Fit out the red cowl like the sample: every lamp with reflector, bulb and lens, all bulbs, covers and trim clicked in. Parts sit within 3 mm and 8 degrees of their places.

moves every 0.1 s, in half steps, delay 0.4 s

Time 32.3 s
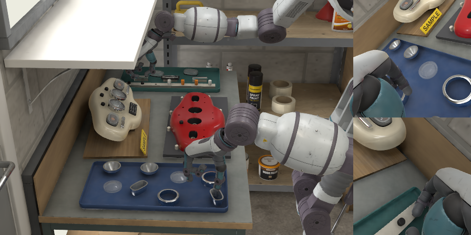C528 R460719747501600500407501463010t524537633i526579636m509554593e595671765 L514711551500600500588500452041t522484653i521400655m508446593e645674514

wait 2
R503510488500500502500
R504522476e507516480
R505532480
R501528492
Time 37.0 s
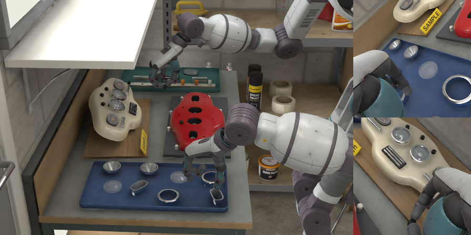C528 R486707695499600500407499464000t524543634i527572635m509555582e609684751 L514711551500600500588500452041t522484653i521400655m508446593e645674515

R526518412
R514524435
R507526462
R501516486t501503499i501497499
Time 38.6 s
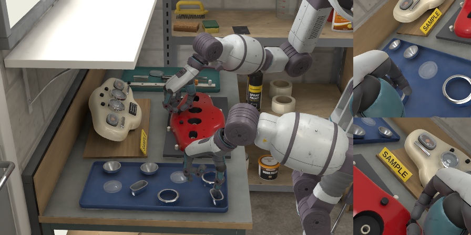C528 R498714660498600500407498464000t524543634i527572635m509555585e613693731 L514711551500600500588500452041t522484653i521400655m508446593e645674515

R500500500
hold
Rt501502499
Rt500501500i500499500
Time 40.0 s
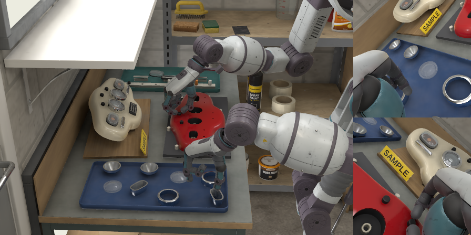C528 R498715660498600500407498463005t524540634i526576636m509555585e614693731 L514711551500600500588500452041t522484653i521400655m508446593e645674515

R500498500
R500494500
R500490500m500500501
R498490498500500496500
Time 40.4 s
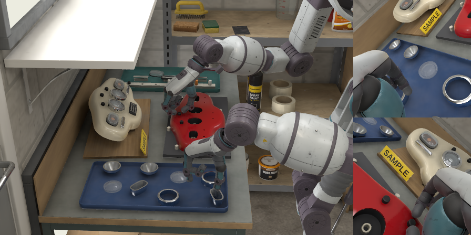C528 R498715660498600500407498463007t524539633i526577636m509554591e614693731 L514711551500600500588500452041t522484653i521400655m508446593e645674515

R496492498500500494500
R498496498
hold
hold
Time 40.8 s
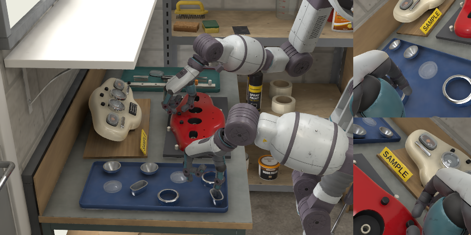C528 R498714660498600500407498463006t524539633i526577636m509554592e614693731 L514711551500600500588500452041t522484653i521400655m508446593e645674515

hold
hold
Rt500502500i500498500
Rt501505500i501495500
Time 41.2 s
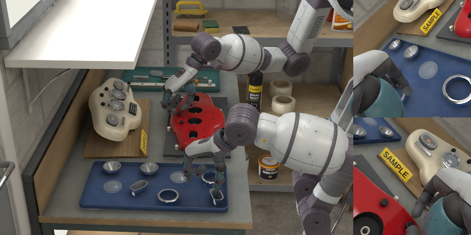C528 R498713659500600500407500463006t524539633i526577636m509554593e612693731 L514711551500600500588500452041t522484653i521400655m508446593e645674515

Rt500505500i501495500
Ri501495500
Rt500503500i501495500
Ri500495500
Rt500503500i500495500
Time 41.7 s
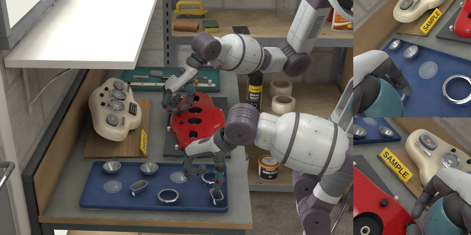C528 R498713659500600500407500463002t524542633i527574636m509554593e612693731 L514711551500600500588500452041t522484653i521400655m508446593e645674515

Rt500504500
Rt500504500
R498502500502500500500t500504500
R498506500t500501499i500497498
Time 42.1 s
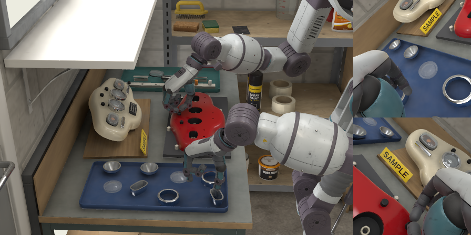C528 R498713659500600500407500463000t524546633i527568636m509554593e612693731 L514711551500600500588500452041t522484653i521400655m508446593e645674515

R498516500t500501499m500500497
R500524500m500499496
R502532500i500498500m500499496
R502540500t501509496i501492496m500500497
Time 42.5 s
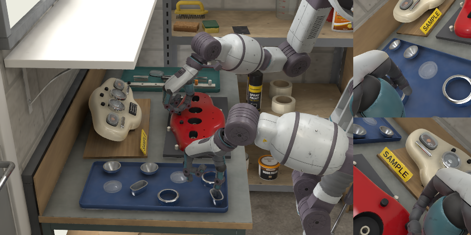C528 R497713659500600501407500463000t524549634i528566636m509554593e611693731 L514711551500600500588500452041t522484653i521400655m508446593e645674515

R502544500t503516493i503486493m500500497
R502548500502500496500t504519491i504483491m500500496
Rm500500496
Rt504519492m500500496
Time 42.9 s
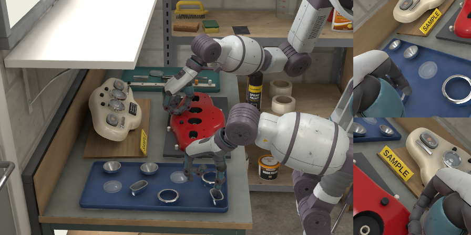C528 R497715659499600500407499463000t524548631i528564633m509554589e612693731 L515711551499600500588500452041t522484653i521400655m508446593e645673515

Rm500500496
R502546502
R502544502i503484493
R502534502t503512496i502490496m500500502
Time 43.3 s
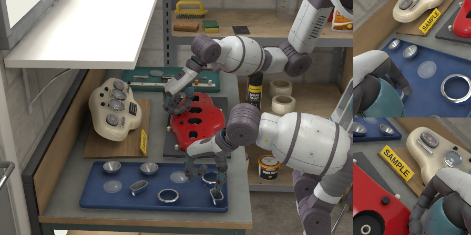C528 R497715659500600500407500463000t523549630i528564632m509554584e612693730 L515711551500600500588500452041t522484653i521400655m508446593e645673515

R502520502t502500500i500503501m500500508
R502508502t501492503i498512503
R500496502t501490504i498513504
R502488502500500502500t501488505i498512504m499501506
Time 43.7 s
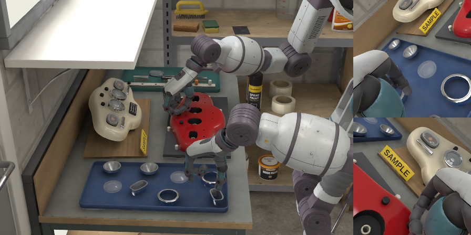C528 R497715659500600500407500463000t523549630i528564632m509554581e612693730 L515711551500600500588500452041t522484653i521400655m508446593e645674515

R502484500t500490504i499505502
R502490500t500497501
Rt500501499i500499500m500500501
Rt500503499
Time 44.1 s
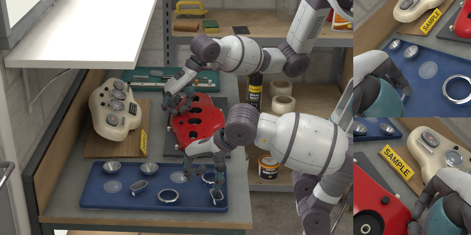C528 R497715659501600501407501463002t524543632i527575635m509554589e611694730 L514711551500600500588500452041t522484653i521400655m508446593e645674514

hold
hold
hold
hold
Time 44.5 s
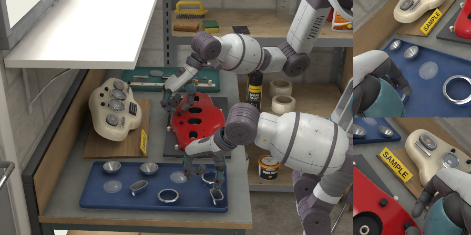C528 R498713660500600501407500463008t524538634i526578636m508554593e611693731 L514711551499600500588500452041t522484653i521400655m508446593e645674515

R502504500
hold
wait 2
R499500518500498500500t500497500i500503500
R497498542500496500500
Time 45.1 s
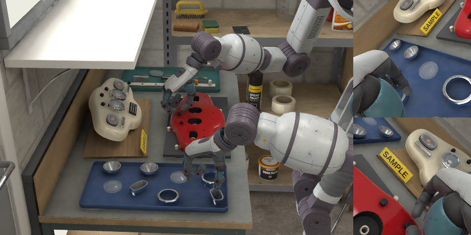C528 R498713660500600501407500463006t524539634i526577636m508554593e611693731 L514711551500600500588500452041t522484653i521400655m508446593e645674515

R493494572498492500500t500498500
R492494592498490500500e509474569
R487492605500488500500e509468575
R485494607500488498500e507462579
R479492607500488498500e501458578
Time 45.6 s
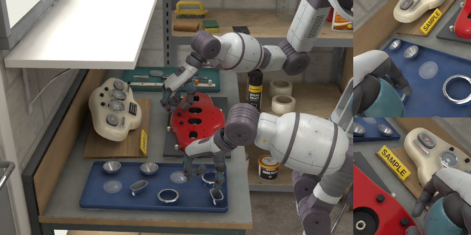C528 R497713663500600501408500462009t524537634i526579636m508554593e612692734 L514711551500600500588500452041t522484653i521400655m508446593e645674515

R475494607500488498500
R467496604500488500500
R459496602498488500500
R453500597498490500500
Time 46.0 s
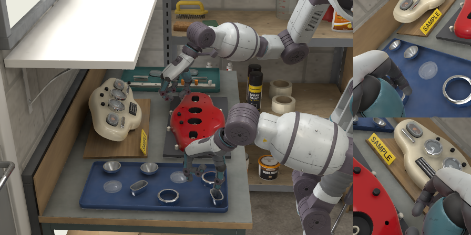C528 R495711684500600500411500454010t524537634i526580636m508554593e613686749 L514711551499600500588500452041t522484653i521400655m508446593e645674515

R446500595500490500500
R440504590500488500500
R434506586500486500500
R429512579500488500500
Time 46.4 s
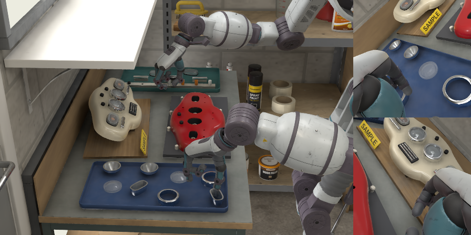C528 R488710705500600500416500446010t524537634i526580636m508554593e611676763 L514711551499600500588500452041t522484653i521400655m508446593e645674515

R423514573500488500500e432482492
R419520567500488500500
R416524561502488500500
R414526552502490500500
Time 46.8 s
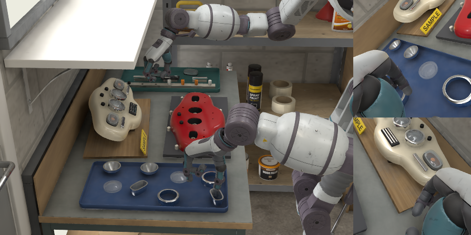C528 R474710727501600500422500438010t524537634i526580636m508554593e599668770 L514711551500600500588500452041t522484653i521400655m508446593e645674515

R417528543502490502500
R436522534502492502500
R457514521
R479508509502498500500
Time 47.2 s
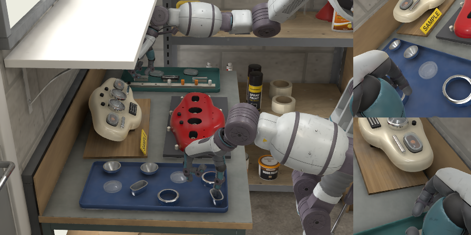C528 R457715741501600499427500431010t524537634i526580636m508554593e582664765 L514711551500600499588500452041t522484653i521400655m508446593e645674515

R494504502
hold
hold
hold
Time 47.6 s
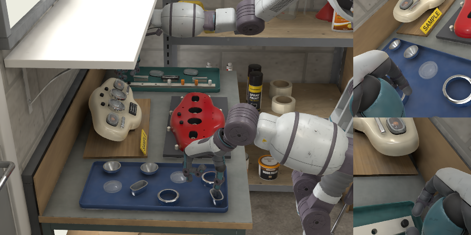C528 R445718747501600499431500428010t524537634i526580636m508554593e571660761 L514711551500600499588500452041t522484653i521400655m508446593e645674515

hold
R500498500
R498498502
hold
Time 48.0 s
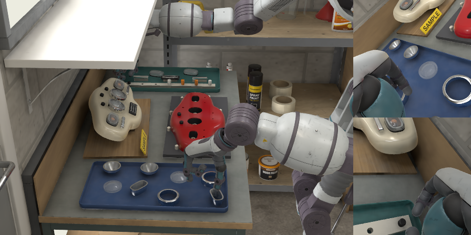C528 R444719747501600500431501428010t524537634i526580636m508554593e570660760 L514711551500600500588500452041t522484653i521400655m508446593e645674515

hold
hold
R509510489
R513522481500500502500
R511532483
